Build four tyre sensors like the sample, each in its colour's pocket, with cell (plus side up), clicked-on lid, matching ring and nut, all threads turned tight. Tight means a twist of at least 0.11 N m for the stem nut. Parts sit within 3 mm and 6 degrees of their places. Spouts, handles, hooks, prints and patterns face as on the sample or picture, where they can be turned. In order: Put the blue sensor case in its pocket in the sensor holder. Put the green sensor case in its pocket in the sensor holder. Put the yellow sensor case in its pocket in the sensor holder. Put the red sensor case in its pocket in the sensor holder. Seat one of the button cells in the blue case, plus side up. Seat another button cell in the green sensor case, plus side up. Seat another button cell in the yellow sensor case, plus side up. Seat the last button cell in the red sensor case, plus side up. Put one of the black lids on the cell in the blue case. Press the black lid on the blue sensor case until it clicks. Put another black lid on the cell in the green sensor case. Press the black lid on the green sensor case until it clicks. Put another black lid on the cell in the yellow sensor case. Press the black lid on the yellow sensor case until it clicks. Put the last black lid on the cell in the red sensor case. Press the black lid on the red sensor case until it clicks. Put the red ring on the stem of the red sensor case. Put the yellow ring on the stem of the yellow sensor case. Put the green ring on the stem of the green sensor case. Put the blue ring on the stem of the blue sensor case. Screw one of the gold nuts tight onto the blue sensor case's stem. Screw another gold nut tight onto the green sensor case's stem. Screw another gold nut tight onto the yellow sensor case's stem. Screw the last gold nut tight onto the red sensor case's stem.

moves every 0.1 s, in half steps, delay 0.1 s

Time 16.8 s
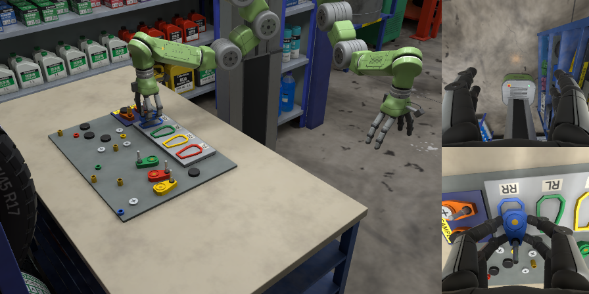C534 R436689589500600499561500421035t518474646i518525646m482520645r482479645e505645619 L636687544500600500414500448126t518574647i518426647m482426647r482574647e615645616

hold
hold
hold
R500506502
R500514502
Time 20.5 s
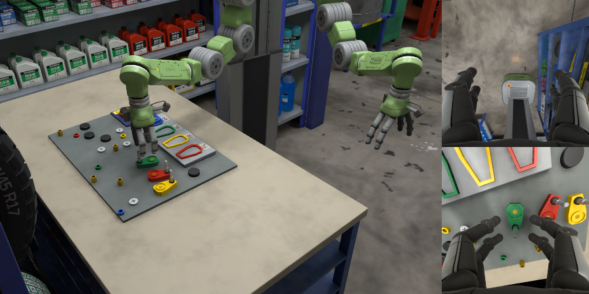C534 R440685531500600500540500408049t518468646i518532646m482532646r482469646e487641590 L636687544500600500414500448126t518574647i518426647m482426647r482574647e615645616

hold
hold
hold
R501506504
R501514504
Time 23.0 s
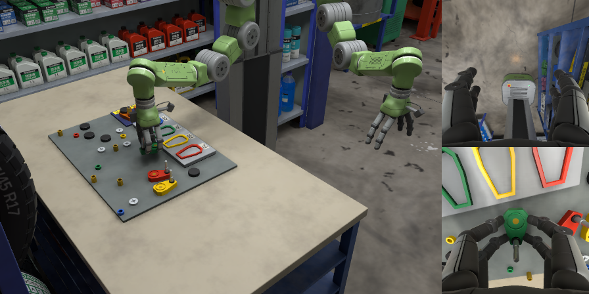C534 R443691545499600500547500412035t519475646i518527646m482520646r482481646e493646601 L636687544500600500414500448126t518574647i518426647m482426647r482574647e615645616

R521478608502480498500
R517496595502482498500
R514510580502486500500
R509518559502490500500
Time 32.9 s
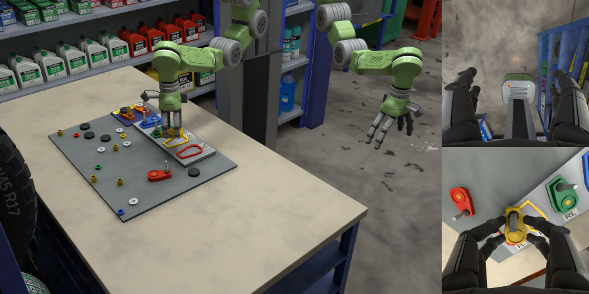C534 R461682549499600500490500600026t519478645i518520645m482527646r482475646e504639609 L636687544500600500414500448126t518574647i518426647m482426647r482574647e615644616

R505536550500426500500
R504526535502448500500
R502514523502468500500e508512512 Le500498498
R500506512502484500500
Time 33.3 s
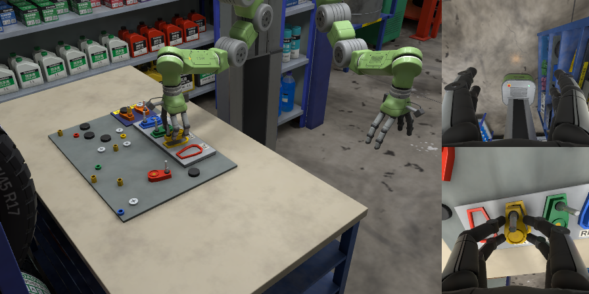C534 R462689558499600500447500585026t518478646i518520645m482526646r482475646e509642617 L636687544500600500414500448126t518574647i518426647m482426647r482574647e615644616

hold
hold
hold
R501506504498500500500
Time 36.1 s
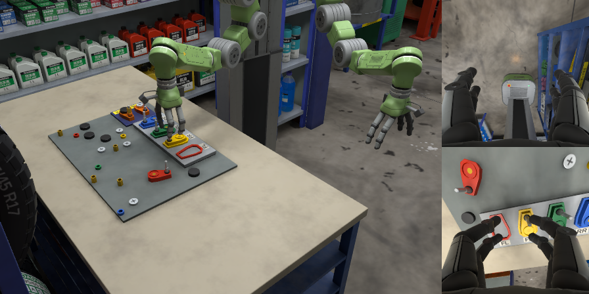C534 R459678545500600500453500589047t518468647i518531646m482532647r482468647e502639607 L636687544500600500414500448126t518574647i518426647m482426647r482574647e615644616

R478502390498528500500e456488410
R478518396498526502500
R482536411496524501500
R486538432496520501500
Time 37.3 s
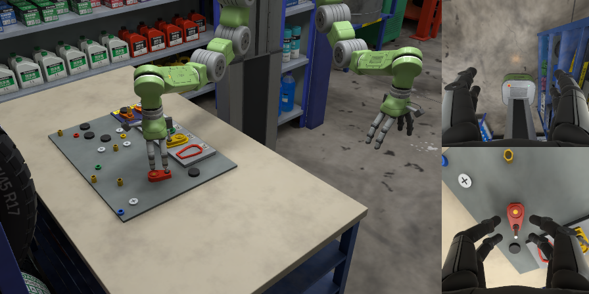C534 R452685514500600500479500598047t518468647i518531646m482532647r482468647e490639580 L636687544500600500414500448126t518574647i518426647m482426647r482574647e615644616

R500520502
R500534502
R502540502
R501538504500500500500
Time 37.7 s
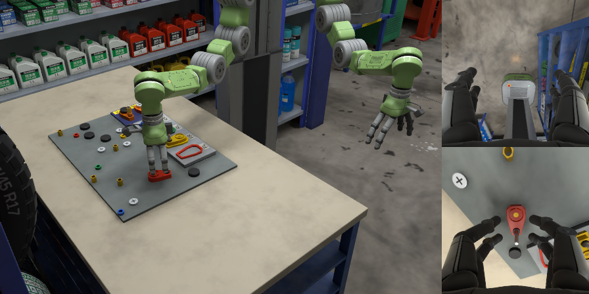C534 R452691514500600500479500598047t518468647i518531646m482532647r482468647e490641581 L636687544500600500414500448126t518574647i518426647m482426647r482574647e615644616

R502532502
R500524502
R500516502t500506500i500495500m500494500r500506500
R501510504t500512500i500489500m500488500r500511500
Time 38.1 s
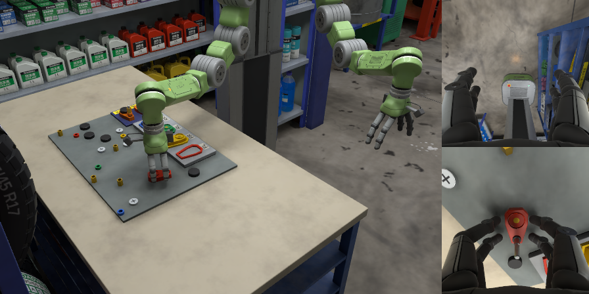C534 R452698514500600500479500598045t518469647i518531646m482531647r482469647e490644581 L636687544500600500414500448126t518574647i518426647m482426647r482574647e615644616

R501504504t500511500i500488500m500488500r500512500
Rt500504498i500494498m500494498r500506498
Rt500510496i500484495m500488495r500511495
Rt500517493i500476491m500481491r500518492
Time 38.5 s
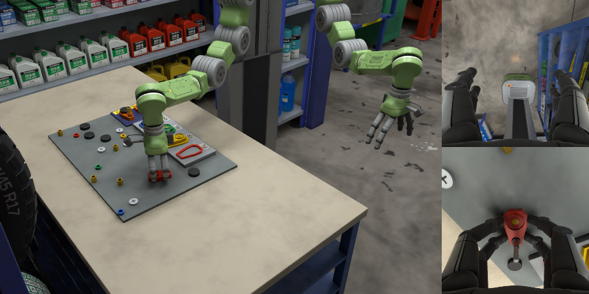C534 R452699514500600500479500598037t518474647i518527647m482522647r482478646e490644581 L636687544500600500414500448126t518574647i518426647m482426647r482574647e615644616

hold
R501496504500506500500t500517494
R505492507500514500500m500483494
R510484514500530500500
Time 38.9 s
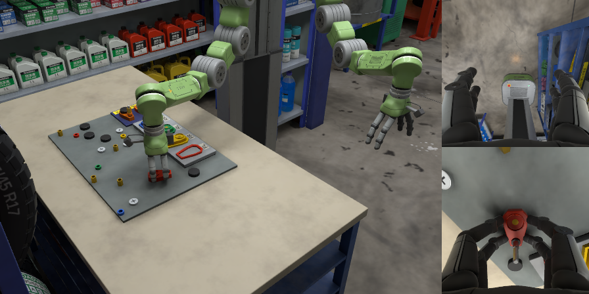C534 R452699514500600500482500598035t518475646i518526646m482521645r482480645e490645581 L636687544500600500414500448126t518574647i518426647m482426647r482574647e615644616

R514472521500550500500
R519464528500570500500
R522464533500584500500
R526470535500592498500
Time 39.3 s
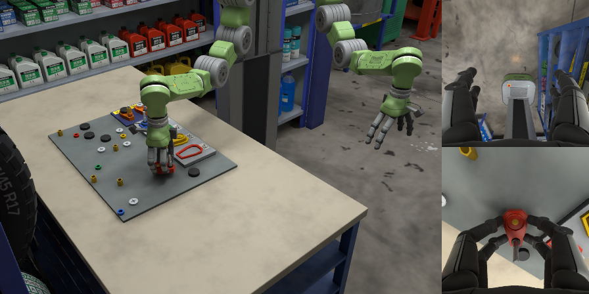C534 R455693518499600500521500598035t518475646i518526646m482521645r482480645e492646584 L636687544500600500414500448126t518574647i518426647m482426647r482574647e615644616

R528478536500594498500
R528486536500594498500
R528494536500592500500
R528498536502592500500e519506530 Le500500498
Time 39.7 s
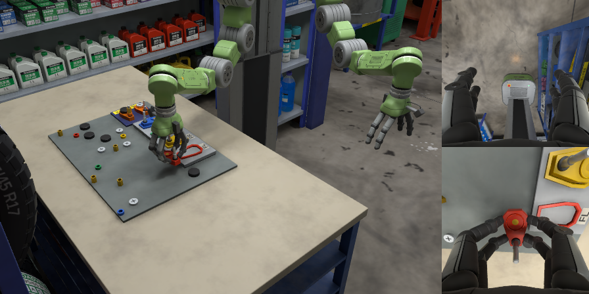C534 R461689525500600499577501563035t518475646i518526646m482521645r482480645e496649590 L636687544500600500414500448126t518574647i518426647m482426647r482574647e615644616

R528500538502594498500i500476491m500484494r500516495e521498530
R526498537500594498500e520496532 Le500498498
R526498537500594500500e520496534 Le500502498
R528500536500594498500e520498534
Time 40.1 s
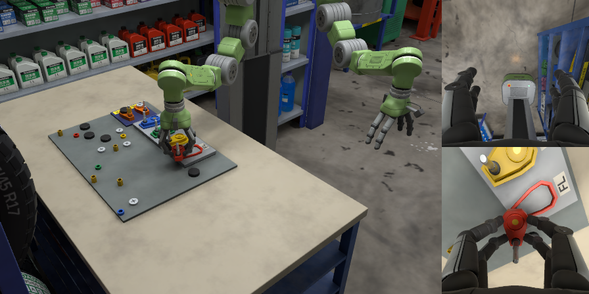C534 R466690532500600499600500502035t518475646i518526646m482521645r482480645e500650597 L636687544500600500414500448126t518574647i518426647m482426647r482574647e615644616

R528498536500594498500e520496534 Le500500498
R524498533500588498500e519496532 Le500500498
R523500531500580500500e517498528
R518498524500562500500e512498521 Le500500498
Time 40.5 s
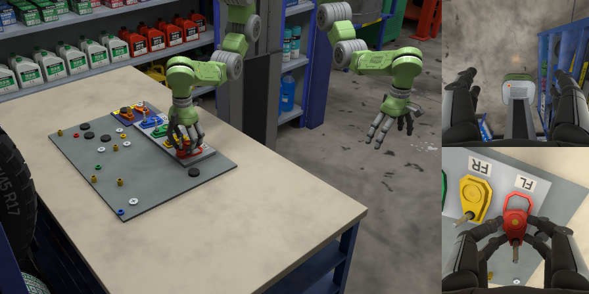C534 R472690540500600499577500436035t518475646i518526646m482521645r482480645e505649606 L636687544500600500414500448126t518574647i518426647m482426647r482574647e615645616

R511498516500542500500e508500512
R506498509500524498500
hold
hold
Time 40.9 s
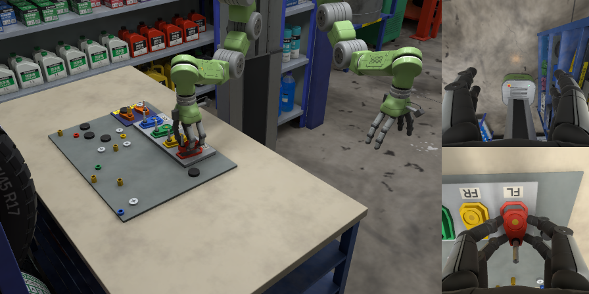C534 R474690542500600499562499421035t518475646i518526646m482521645r482480645e506650608 L636687544500600500414500448126t518574647i518426647m482426647r482574647e615645616

R499498504
hold
R501500504
R501506504
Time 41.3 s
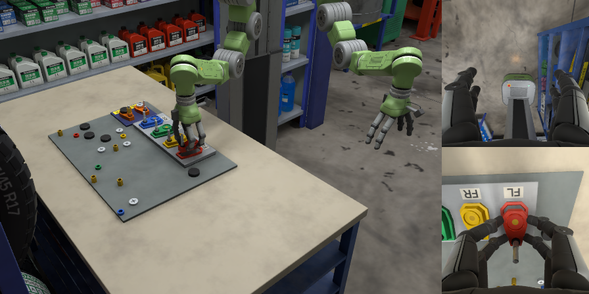C534 R474690542500600500562499421035t518475646i518526646m482521645r482480645e506650608 L636687544500600500414500448126t518574647i518426647m482426647r482574647e615645616

R499512506
R499516506
R499516504
R502512502
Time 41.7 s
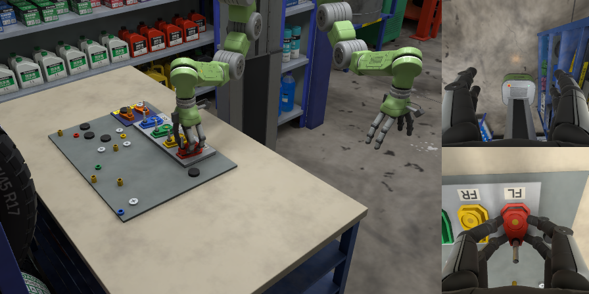C534 R474693542501600500562500421035t518475646i518526646m482521645r482480645e507651609 L636687544500600500414500448126t518574647i518426647m482426647r482574647e615645616

R500508502500500502500t500509497i500487496m500492498r500508498
R501506504t499500500i500499500m500499500r500501500
Rt500499500i500501500m500501500r500499500
R501500504t500499500i500502500m500501500r500499500
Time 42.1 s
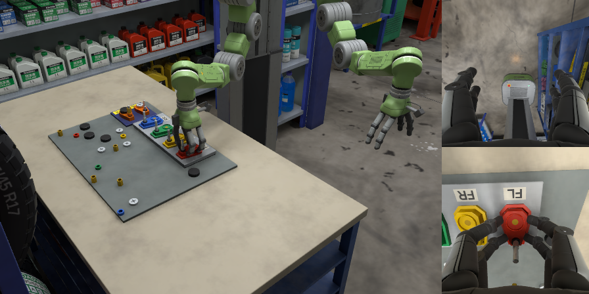C534 R474694542500600500562500421038t518473646i518526646m482522646r482479646e507652609 L636687544500600500414500448126t518574647i518426647m482426647r482574647e615645616

Rt500499500m500502500r500498500
Rt500498500i500503501m500502500r500498500
Rt500495500i500506501m500509500r500492500
Rt500496500i500507501m500510501r500492501
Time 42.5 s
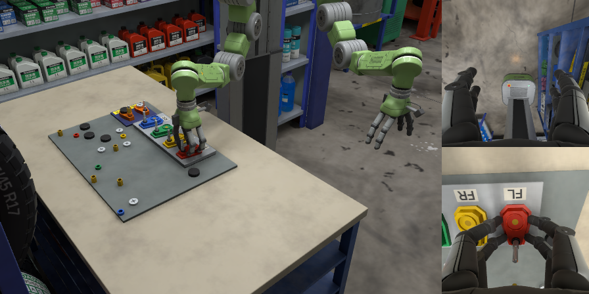C534 R474694543500600500562500421041t518471647i518528646m482524646r482476646e507652609 L636687544500600500414500448126t518574647i518426647m482426647r482574647e615645616

Rt500498500i500508501m500507501
Rr500496501
R500496500i500499500
R500490502
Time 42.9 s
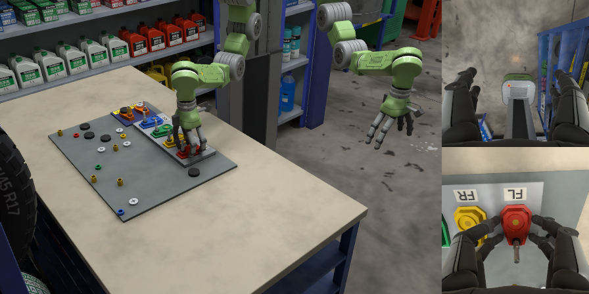C534 R474695543500600500562500421052t518468647i518535647m482532647r482469647e507652609 L636687544500600500414500448126t518574647i518426647m482426647r482574647e615645616

R502480502
R501468504
R500458502i500499500
R500448502e497460493 Le500500498
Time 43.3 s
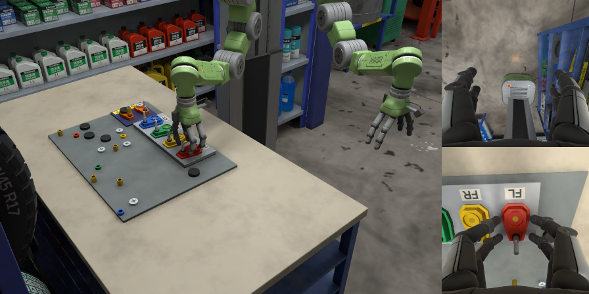C534 R474689542500600500562500421049t518468647i518533647m482532647r482468647e507649609 L636687544500600500414500448126t518574647i518426647m482426647r482574647e615645616

R497444504
R491448506
R478462508
R459482513
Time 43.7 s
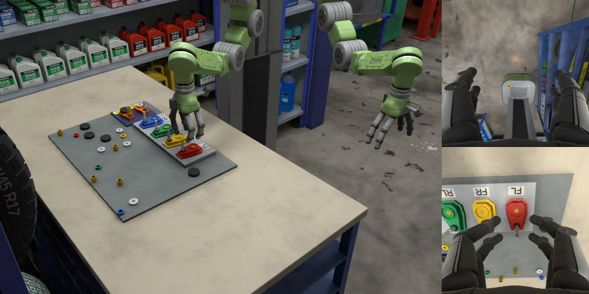C534 R472679543500600500562500422049t518468647i518532647m482532647r482468647e506642608 L636687544500600500414500448126t518574647i518426647m482426647r482574647e615645616

R450498515
R459510513
R476512508
R491508504
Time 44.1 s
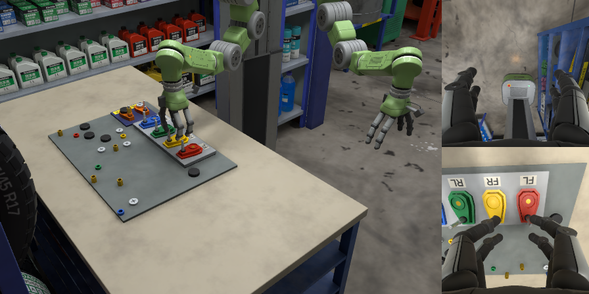C534 R463680545500600500562500422049t518468647i518532647m482532647r482468647e503642607 L635687544500600500414500448126t518574647i518426647m482426647r482574647e615645616

hold
hold
hold
R499498504t500499500i500501500m500501500r500499500
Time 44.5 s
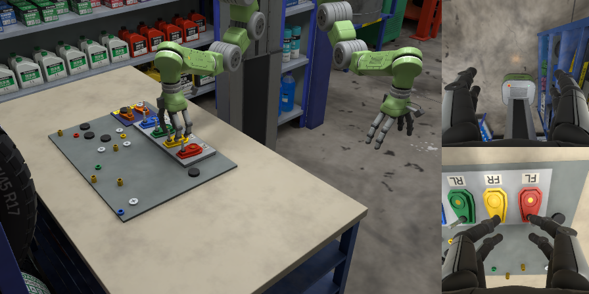C534 R463681545500600500562500421049t518468647i518532647m482532647r482468647e503642607 L636687544500600500414500448126t518574647i518426647m482426647r482574647e615645616

Rt500490502i500509502m500509502r500490502
Rt500479503i500524503m500524503r500476503
Rt500468502i500535501m500535501r500465501
Rt500471499i500532498m500532498r500468498
